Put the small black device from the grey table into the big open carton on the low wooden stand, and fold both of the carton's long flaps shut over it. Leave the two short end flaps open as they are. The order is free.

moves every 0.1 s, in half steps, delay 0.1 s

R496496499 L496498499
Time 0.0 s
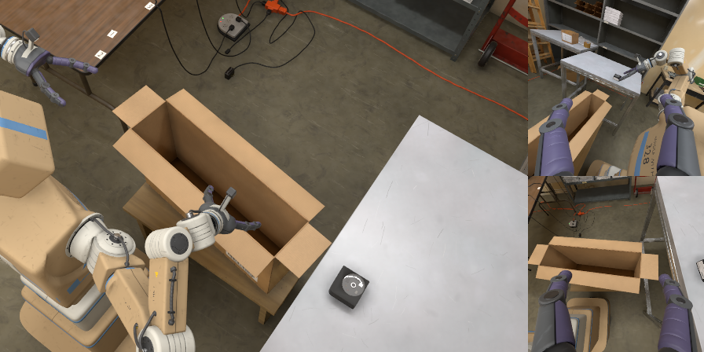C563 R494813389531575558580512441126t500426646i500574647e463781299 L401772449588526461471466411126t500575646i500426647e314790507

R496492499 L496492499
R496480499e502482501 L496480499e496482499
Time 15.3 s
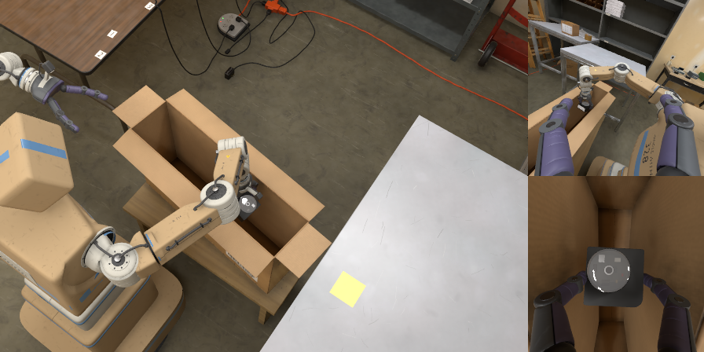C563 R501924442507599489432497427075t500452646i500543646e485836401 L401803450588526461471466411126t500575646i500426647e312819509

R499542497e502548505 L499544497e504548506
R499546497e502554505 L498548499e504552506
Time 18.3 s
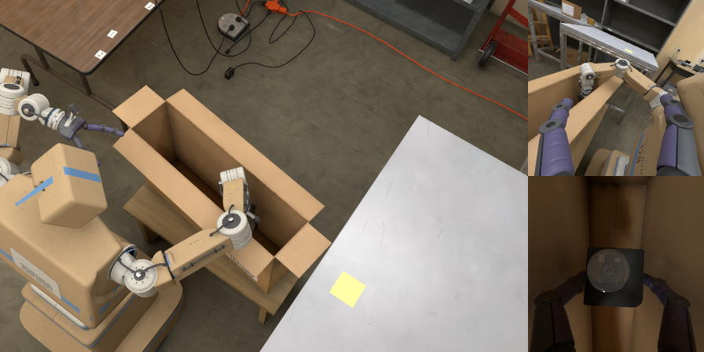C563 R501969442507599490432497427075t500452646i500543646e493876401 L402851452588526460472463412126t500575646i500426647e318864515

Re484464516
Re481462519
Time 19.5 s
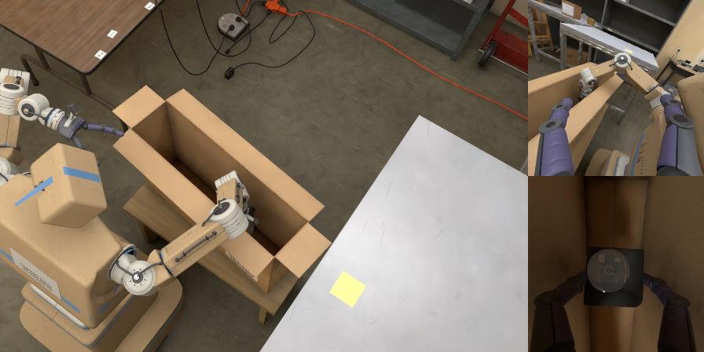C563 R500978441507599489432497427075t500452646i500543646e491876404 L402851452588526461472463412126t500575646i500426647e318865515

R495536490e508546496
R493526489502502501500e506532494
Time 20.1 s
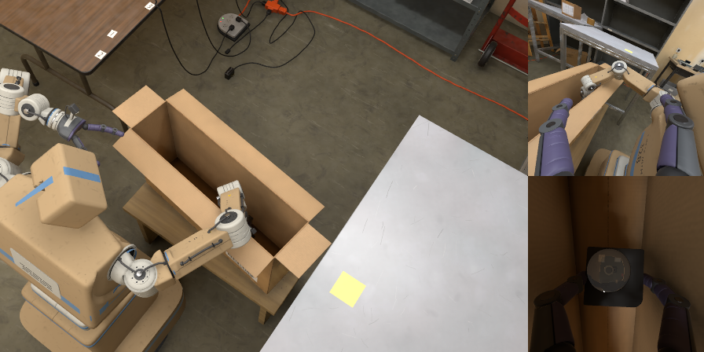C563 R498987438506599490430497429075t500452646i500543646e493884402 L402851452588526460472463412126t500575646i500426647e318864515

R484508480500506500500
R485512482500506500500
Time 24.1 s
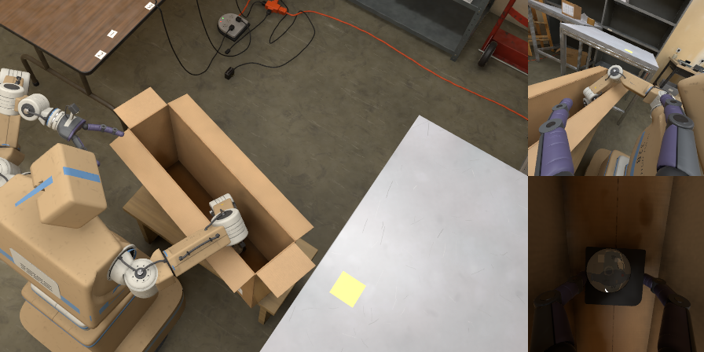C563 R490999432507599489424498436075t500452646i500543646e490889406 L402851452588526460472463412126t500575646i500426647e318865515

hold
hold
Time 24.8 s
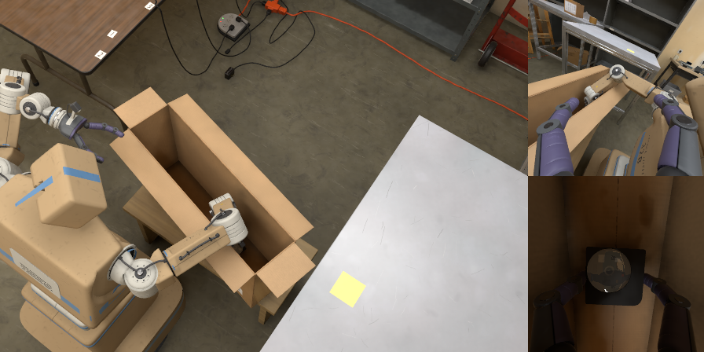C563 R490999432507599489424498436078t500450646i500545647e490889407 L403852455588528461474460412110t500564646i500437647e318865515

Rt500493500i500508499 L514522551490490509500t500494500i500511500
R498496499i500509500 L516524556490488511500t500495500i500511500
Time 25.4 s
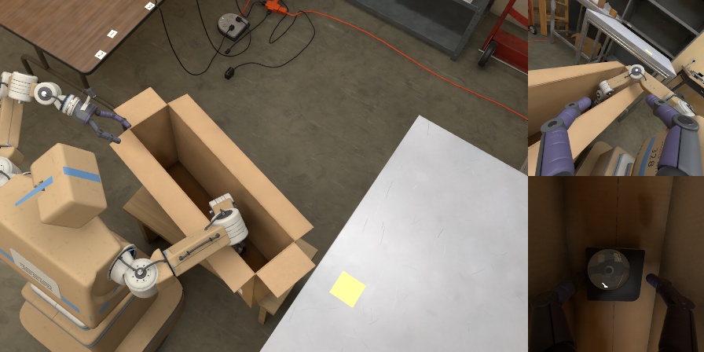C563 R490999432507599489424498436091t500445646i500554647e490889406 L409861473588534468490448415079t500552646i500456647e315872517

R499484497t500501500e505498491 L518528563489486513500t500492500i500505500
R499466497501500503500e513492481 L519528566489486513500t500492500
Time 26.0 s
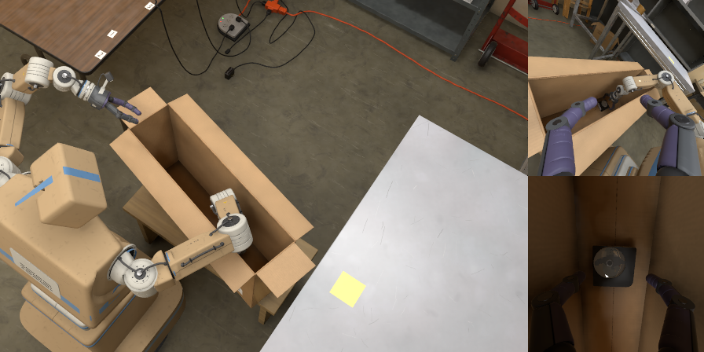C563 R490987432506599490424498435090t500446646i500553647e495883398 L416872496586545476511437423055t500540646i500469646e314874517

R498390499 L519528566489486513500t500499500i500493500
R498390499e494432485 L519528566489486513500
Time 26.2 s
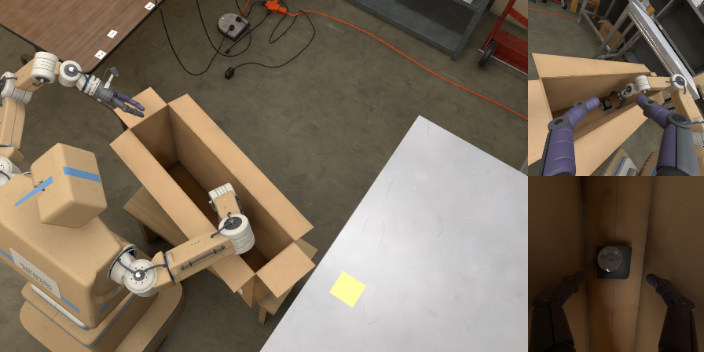C563 R490975432506599490424498435090t500446646i500553647e496876396 L418875503585548477517434427051t500537646i500469646e316873517

R501392498e491430489 L519528562489486513500t500502500i500493501e518486498
R501388498e487428487 L520528564489484513500e518480496
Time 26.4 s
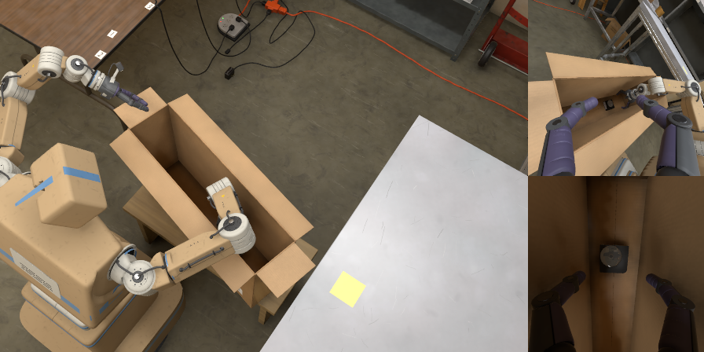C563 R490967432506599490424498435090t500446646i500553647e496872395 L420878508584550479522433429058t500538646i500464646e317873517

R499392497e481428489 L518526563490484511500
R498388499e474422489 L520524564490486511500
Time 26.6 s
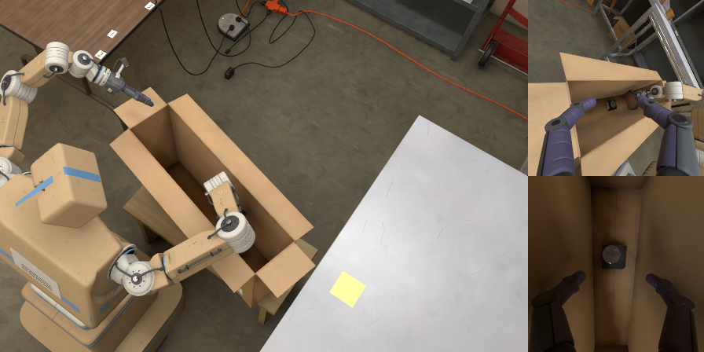C563 R490953432506599490424498435090t500446646i500553647e494860391 L423882517582554481531431435060t500539646i500462647e320870516

R498394499e467424493 L519526562490488511500
R499392497e463426491 L520524558492488512500e543468487
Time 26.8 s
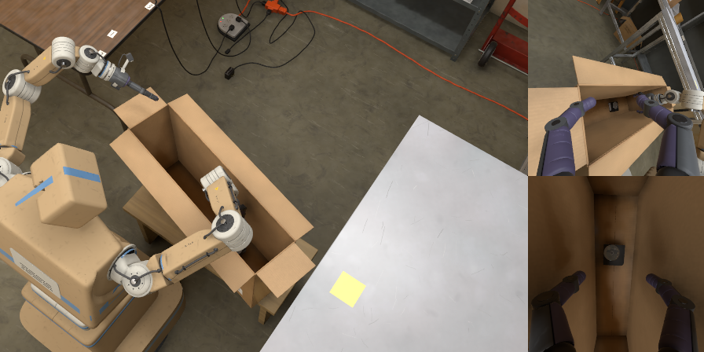C563 R490942432506599490424498435090t500446646i500553647e491852389 L425885524580557482536429439060t500539646i500462647e324868515

R499390497e459430490 L517520550492488512500
R499390497e452432492 L512514540495490509500
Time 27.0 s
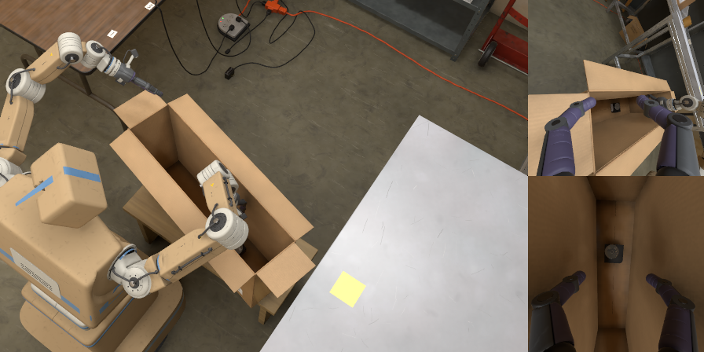C563 R490931432506599490424498435090t500446646i500553647e487844387 L427887530578560483541429443060t500539646i500462647e329864514

R498392499e446436498 L507510528496492505500
R498392499e444440502 L506506519499494504500
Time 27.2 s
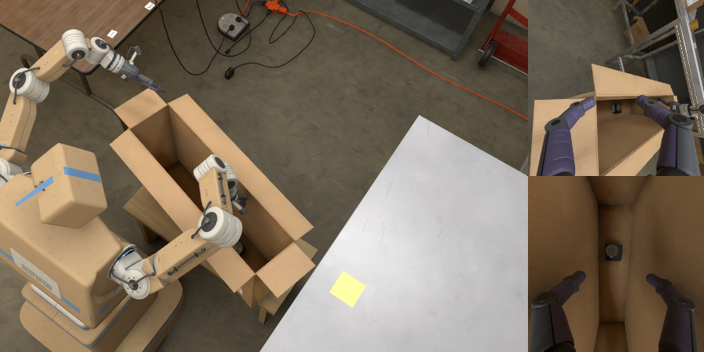C563 R490920432506599490424498435090t500446646i500553647e482838386 L428889533578561484544429445060t500539646i500462647e332863513

R498400499e440446507 L501500509499496502500
R499416497e442456514
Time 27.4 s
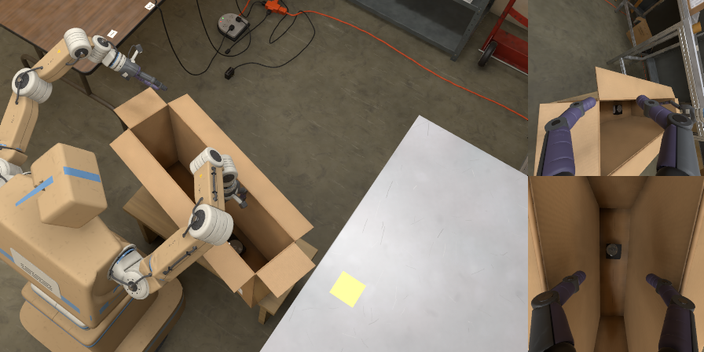C563 R490909432506599490424498435090t500446646i500553647e476831385 L428889535577562484546429446060t500539646i500462647e333862512

R498436499 L499498497
R498456499
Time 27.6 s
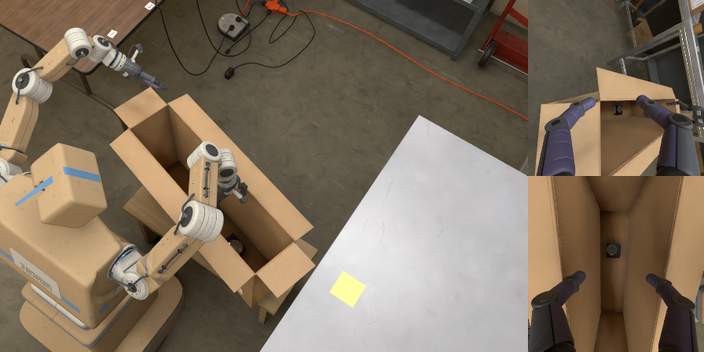C563 R490903432506599490424498436090t500446646i500553647e473829385 L428889535577562485546429446060t500539646i500462647e333862512

R499478497
hold
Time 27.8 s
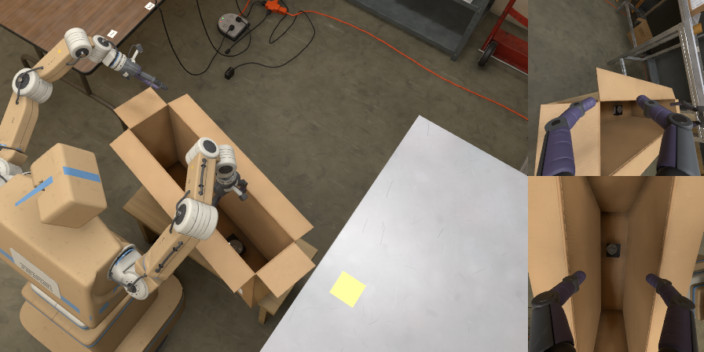C563 R490900432506599489424498435090t500446646i500553647e470827386 L428889535577562485546429446060t500539646i500462647e334862512

hold
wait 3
R500500500 L496496494
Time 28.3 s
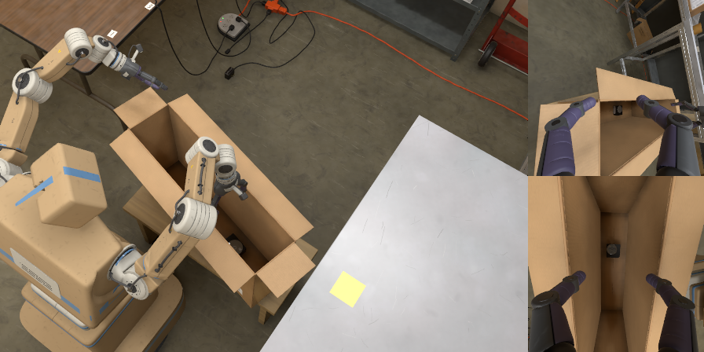C563 R490900432506599489424497435090t500446646i500553647e469827386 L428889535577562485546429446060t500539646i500462647e333862512

hold
hold
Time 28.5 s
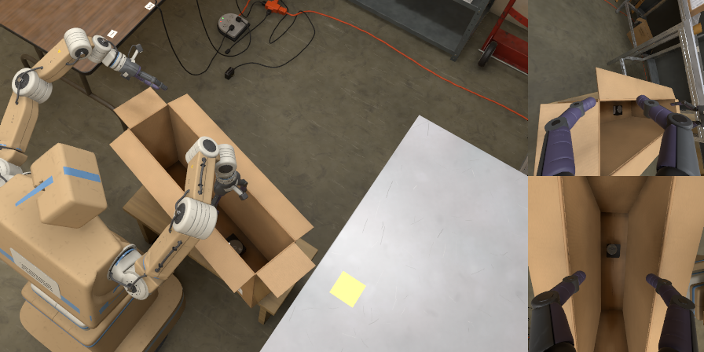C563 R490900432506599489424497435090t500446646i500553647e469827386 L428889534577562485546429446060t500539646i500462647e333862512

hold
R499494497 L498494495
R497482497e504494508 L498482495e502480494
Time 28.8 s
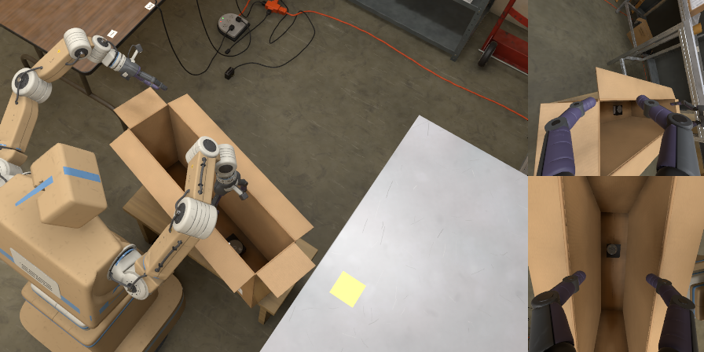C563 R490900432506599489424497435090t500446646i500553647e469827387 L428889534577562485546429446060t500539646i500462647e333862512

R497466497e504480508 L498464495e499460491
R497452497e497464508 L498448495e500442487
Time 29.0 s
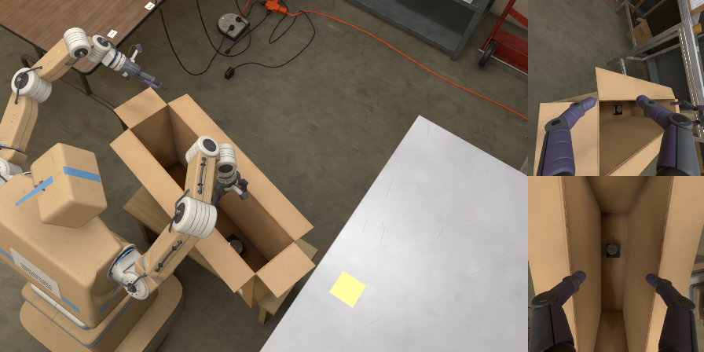C563 R490898432506599489424497435090t500446646i500553647e469826387 L428888534577562485546429447060t500539646i500462647e333861512

R499444497501500498500e488456511 L498442495e503436484
R499440497e483454513 L499438497e507434481
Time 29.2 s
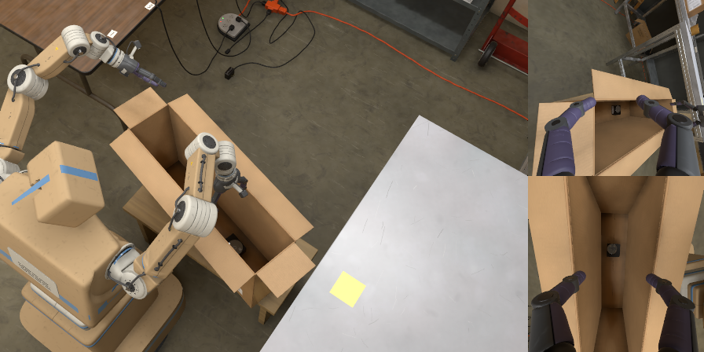C563 R490894432506599489424498435090t500446646i500553647e469822387 L428883534577562485546429446060t500539646i500462647e332855511

R499450497500500500500e489462513 L498452499e507448486
R498458499e494464513 L499458497e506454489
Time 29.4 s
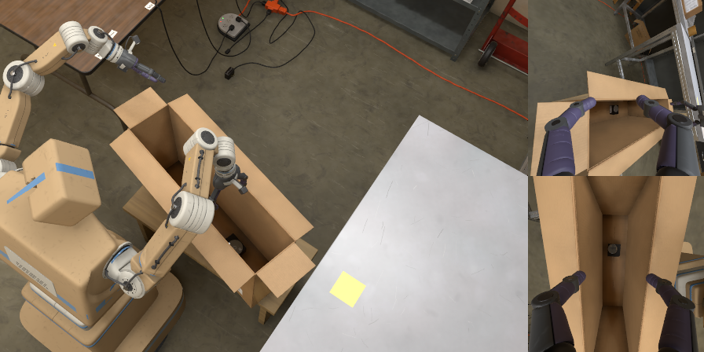C563 R490887432507599490424498435090t500446646i500553647e467817387 L428876534577562485546429446060t500539646i500462647e332847509

R500458500e494464513 L499460497e505454491
R498460499e494464513 L499460497e503454491
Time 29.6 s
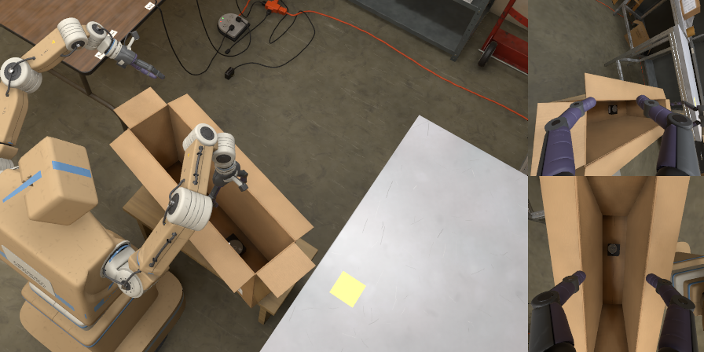C563 R490883432506599489424498436090t500446646i500553647e466813387 L428872534577562485546429446060t500539646i500462647e332842507

R498468499500500500500e501468509 L498470499e502460494
Re506482508 Le501478498
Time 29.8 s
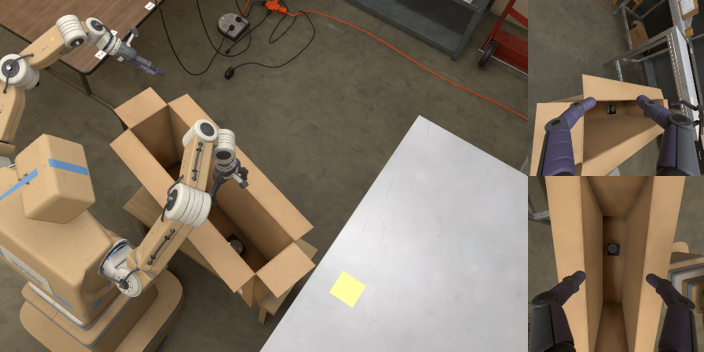C563 R490879432506599489424498436090t500446646i500553647e466809388 L428868534577562485546429446060t500539646i500462647e332837506

hold
hold
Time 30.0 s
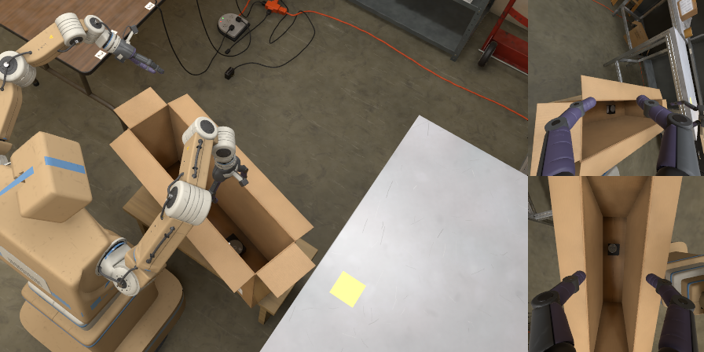C563 R490877432506599489424498436090t500446646i500553647e467806388 L428867534577562485546429446060t500539646i500462647e331834506

R499496497
hold
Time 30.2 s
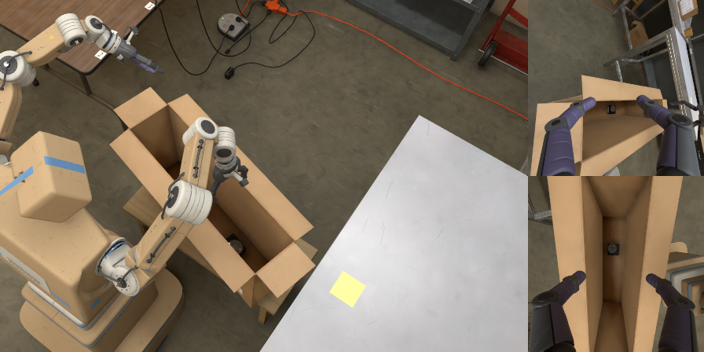C563 R490877433506599489424498436090t500446646i500553647e467806388 L428867534577562485546429446060t500539646i500462647e331834506

L499498496
L507512498
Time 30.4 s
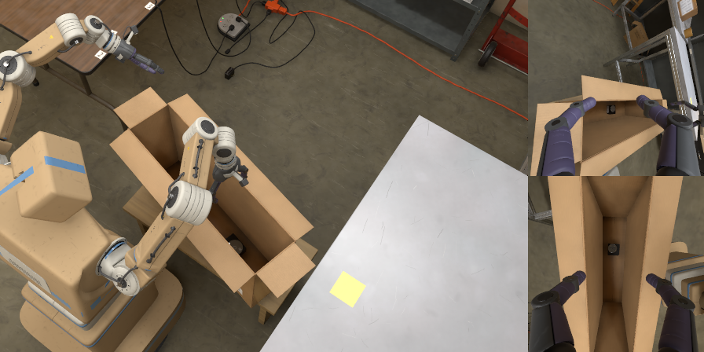C563 R490877432506599489424498436090t500446646i500553647e467806388 L428867534577562485546429446060t500539646i500462647e331834506

R499498497 L516530501
L530552506
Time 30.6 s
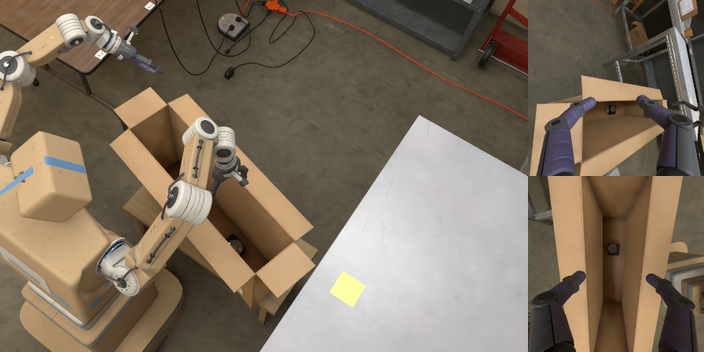C563 R490877432506599489424498436090t500446646i500553647e467806388 L429868534577562485546429446060t500539646i500462647e331835507

L541572510
L547586512
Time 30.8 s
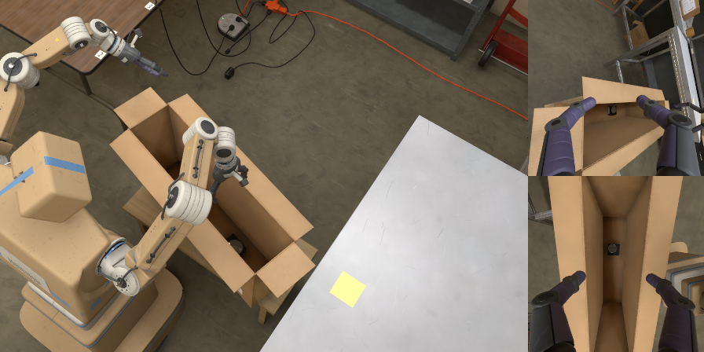C563 R490877432506599489424498436090t500446646i500553647e467806388 L432873535577562485546429446060t500539646i500462647e334837507

L549592513
L541586510
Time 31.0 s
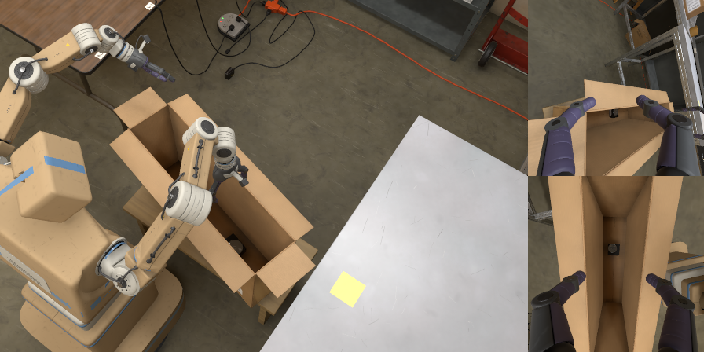C563 R490877432506599489424498435090t500446646i500553647e467806388 L438885537577562484546429446060t500539646i500462647e344845506

L532582505
L519576500
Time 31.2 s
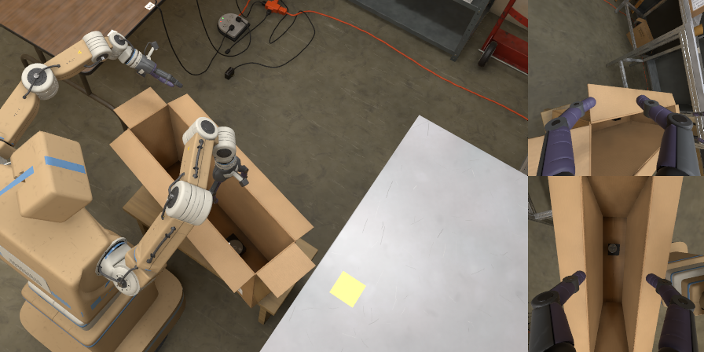C563 R490877432506599489424498435090t500446646i500553647e467806388 L442892538577562484546429446060t500539646i500462647e347848505

L510570497
L512558485
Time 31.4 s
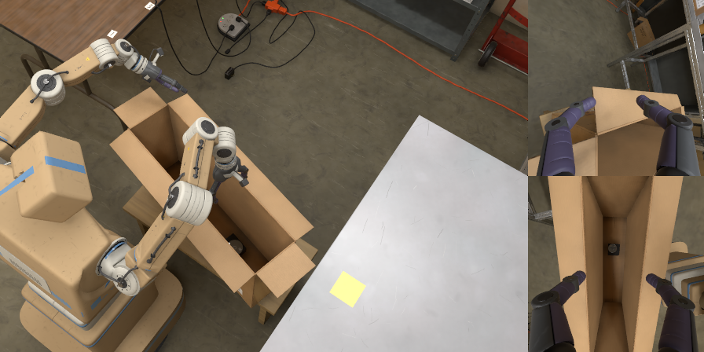C563 R490877432506599489424498435090t500446646i500553647e467806388 L444900539577562484546429446060t500539646i500462647e350854504

L520544473
L531520460
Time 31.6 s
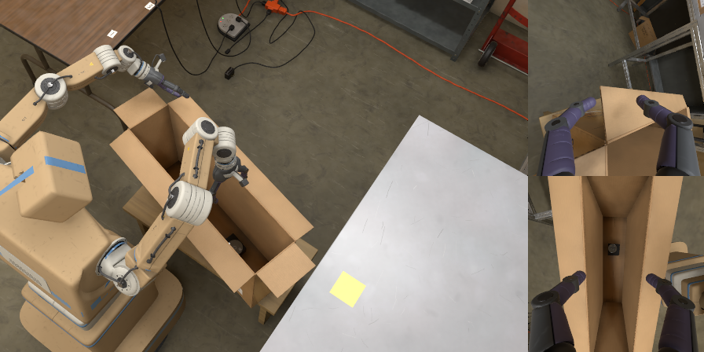C563 R490877432506599489424498436090t500446646i500553647e467806388 L446908537577562484546429446060t500539646i500462647e352859503

L534494457
L528462469
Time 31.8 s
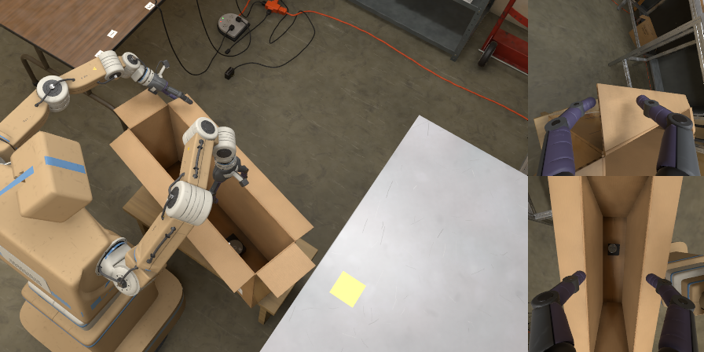C563 R490877432506599489424498436090t500446646i500553647e467806388 L450910533577562485546429446060t500539646i500462647e353859502

L515442488
L499428496
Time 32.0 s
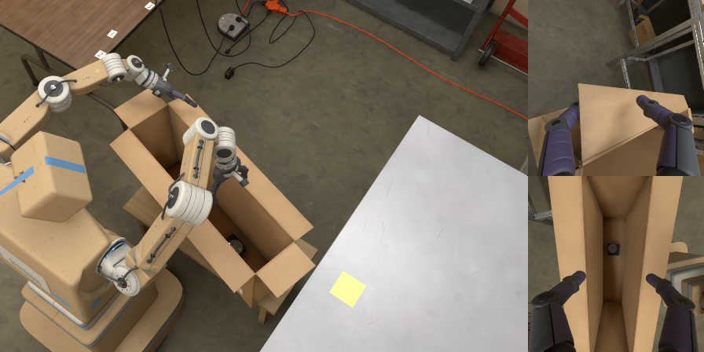C563 R490877432506599489424498436090t500446646i500553647e467806388 L453907531577562485546429446061t500539646i500462647e354858502

L487424487
L466428471i500502500
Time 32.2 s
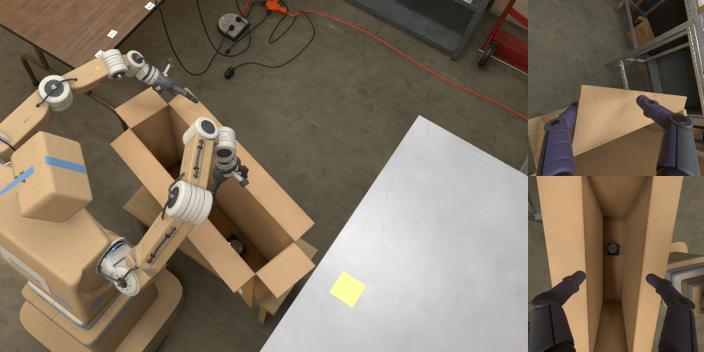C563 R490877432506599489424498435090t500446646i500553647e467806388 L453899531577562485546429446061t500539646i500461647e353852501

L444430453
L429452437
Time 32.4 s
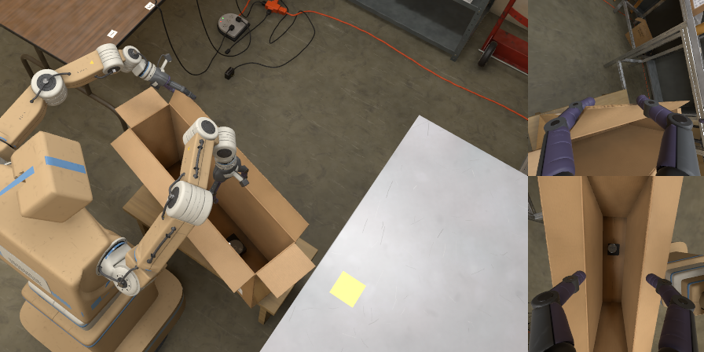C563 R491877432506599489424498436090t500446646i500553647e467806388 L451893529577562485546429446061t500539646i500461647e349849504

L424482425i500502500
L439518420e425528527
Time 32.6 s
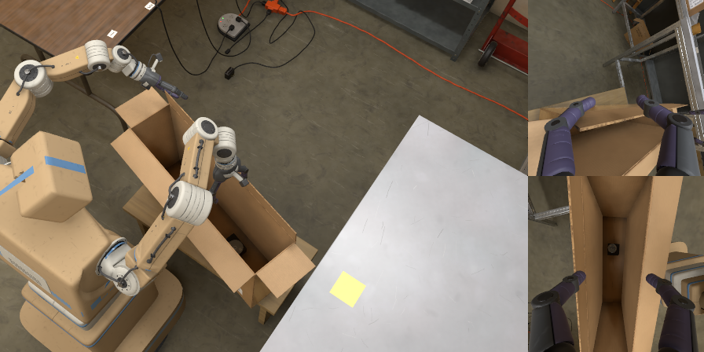C563 R490877432506599489424498436090t500446646i500553647e467806388 L442887521578561486546429446060t500539646i500462647e332847510

L460542420e454542516
L482550437
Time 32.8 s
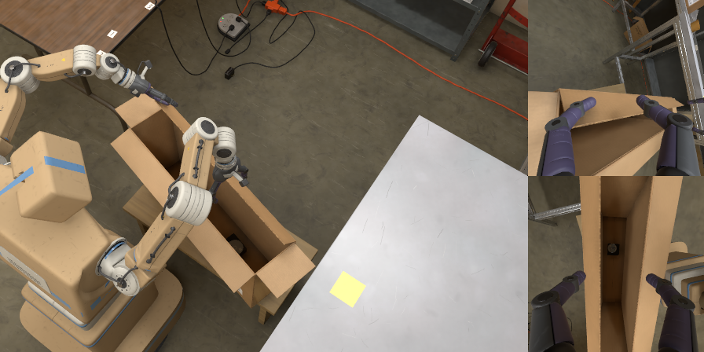C563 R490877432506599489424498436090t500446646i500553647e467806388 L437888515578561486546429446060t500539646i500462647e328849512

L492544455
L497534473
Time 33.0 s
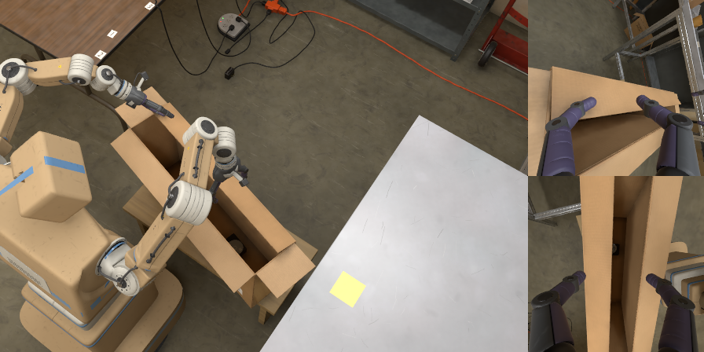C563 R490877432506599489424498436090t500446646i500553647e467806388 L435894508578561486546429446059t500539646i500463647e325853513

L497522484
L498510493
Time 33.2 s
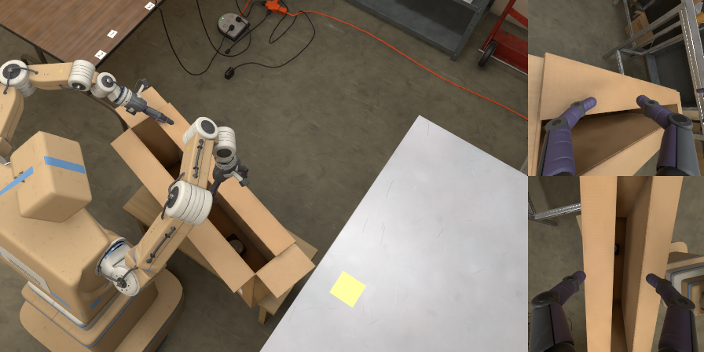C563 R490877432506599489424498435090t500446646i500553647e467806388 L435898505577562485546429446059t500539646i500463647e325855513

hold
Li500498500
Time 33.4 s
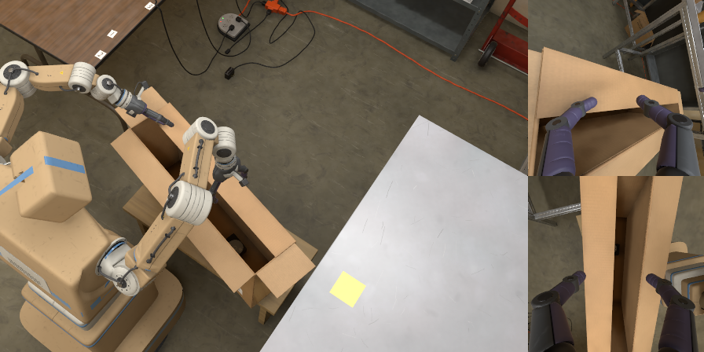C563 R490877432506599489424498435090t500446646i500553647e467806388 L435899505577562485546429446058t500539646i500464646e325856513

Li500497500
L497500497i500496500
L484498492499502502500
